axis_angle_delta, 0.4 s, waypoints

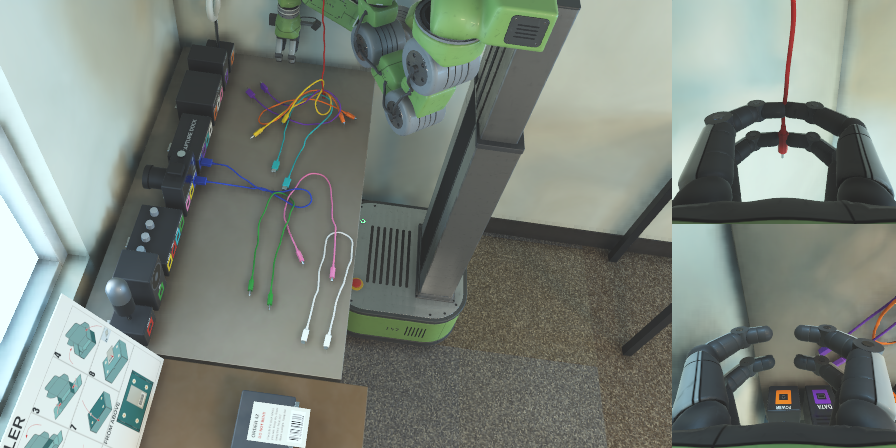R 443 -267 74, 0 0 -100, 0 100 0, 21, tips 18 -18 131, 18 18 131, -18 18 131, -18 -18 131. L 344 -165 642, 56 -77 -31, 81 59 0, 0, tips 19 6 129, 18 -4 129, -18 -11 128, -18 10 128. Base. Camera 238 1164 1337, 0 -57 -82, -99 -11 8

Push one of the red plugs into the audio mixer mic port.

right position: 0.0 -0.1 0.0; rotation: -0.84 -0.54 0.01 0.1; gripper: 2.1; thumb: 0.0 0.0 0.0; index: 0.0 -0.1 -0.1; middle: 0.0 -0.1 -0.1; ring: 0.0 0.1 -0.1
left position: 0.2 0.0 -4.7; thumb: 0.0 -1.9 -1.5; index: 0.0 2.9 -2.6; middle: 0.0 3.0 -2.4; ring: 0.0 -2.9 -2.3
base: 0.0 0.1 0.0
